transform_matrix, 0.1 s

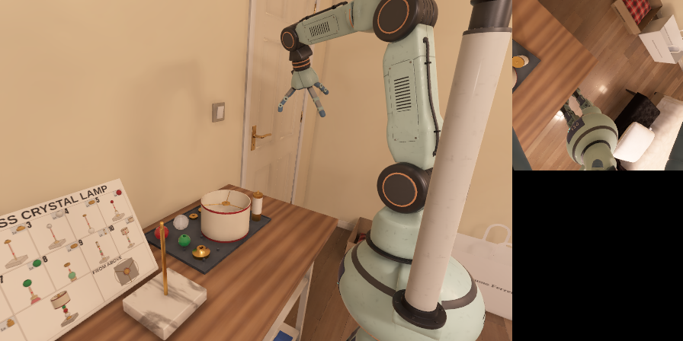R 368 -264 474, -18 -36 -92, -94 -20 27, 142, tips 0 -108 127, 96 55 129, -96 55 129. Base. Camera 13 726 612, 46 -81 -35, -86 -51 7
matrix: 0.276 -0.944 -0.183 0.368 -0.913 -0.197 -0.359 -0.264 0.302 0.266 -0.915 0.474; gripper: 0.142; thumb: 0.000 -0.108 0.127; index: 0.096 0.055 0.129; middle: -0.096 0.055 0.129
base: 0.000 0.000 0.000

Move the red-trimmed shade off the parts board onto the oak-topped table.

matrix: 0.373 -0.918 -0.137 0.405 -0.894 -0.316 -0.319 -0.239 0.249 0.242 -0.938 0.444; thumb: 0.000 -0.109 0.127; index: 0.096 0.055 0.128; middle: -0.096 0.055 0.128
